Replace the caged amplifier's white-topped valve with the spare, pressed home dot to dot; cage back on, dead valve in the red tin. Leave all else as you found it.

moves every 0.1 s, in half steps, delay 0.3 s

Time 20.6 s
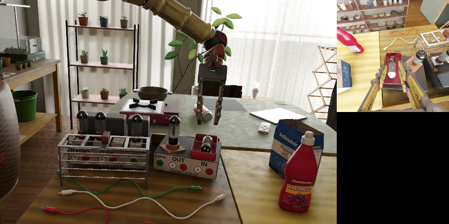C518 R540568456492578438401500512037e453476468

R463470485530436506500
R455482483531428510500
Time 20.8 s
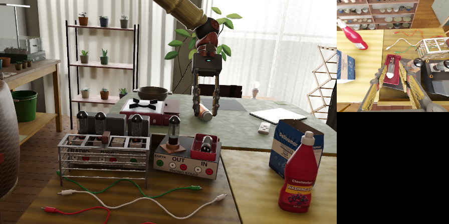C518 R537562455502583444400500496043e447460465

R453488483531426516500
R453494485529426520500
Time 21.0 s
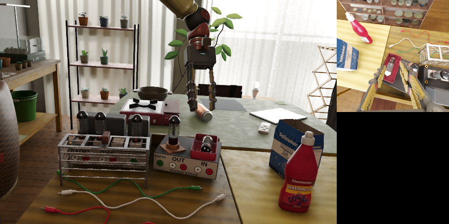C518 R534559454511588453403500476045e440448461

R457496485525428522500
R457498485522428526500
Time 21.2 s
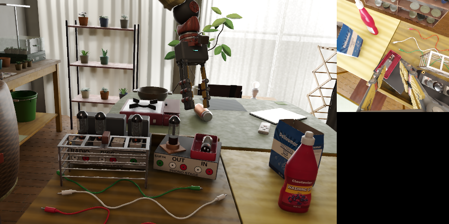C518 R529558452518593467413500451045e432437455

R455496483518428529500
R457500483514432529500
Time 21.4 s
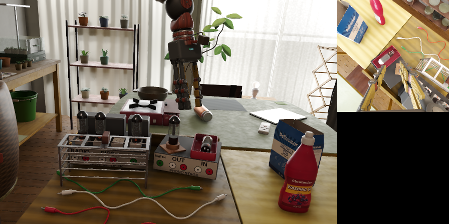C518 R524557450518596481429500430045e428430449

R467506490510450523500
R478510494507468515500
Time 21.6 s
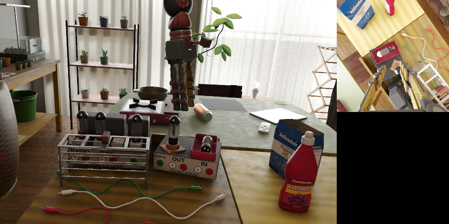C518 R520557449513599492449499414045e426427445

R488506497
hold
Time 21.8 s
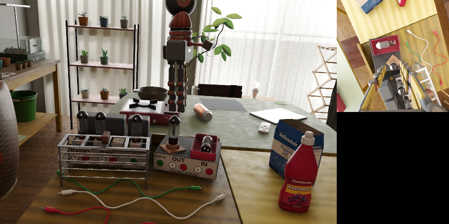C518 R516558447504600498470499405045e427427442

hold
hold
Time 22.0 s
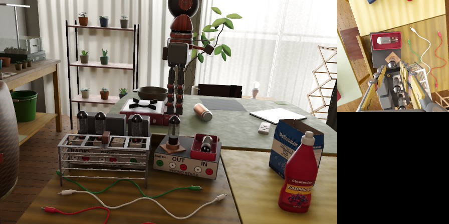C518 R514559447500600500479500402045e428428440

R496512500
R494528502500498500500
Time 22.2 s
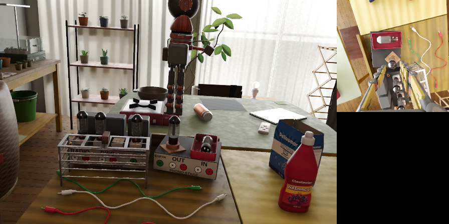C518 R514560447500600500479500402045e428428440

R492544501
R496548502
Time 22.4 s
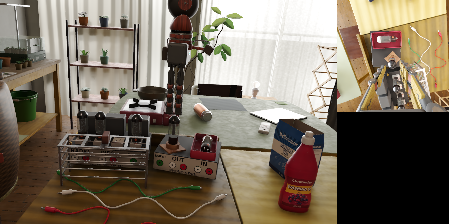C518 R514560447500600500479500402045e428428440

R496542500
R498530498500500500460
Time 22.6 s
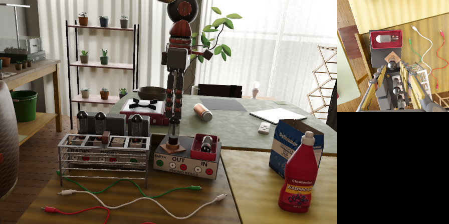C518 R514564447500600500479500402045e430430440

R496512498500500500460
R498500498500500498460
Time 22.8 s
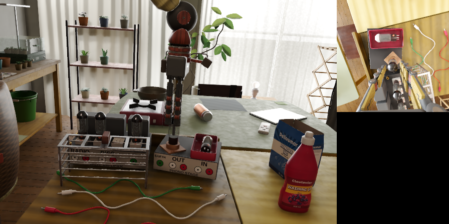C518 R513569447500600500480500402045e432432441

R498494500
hold
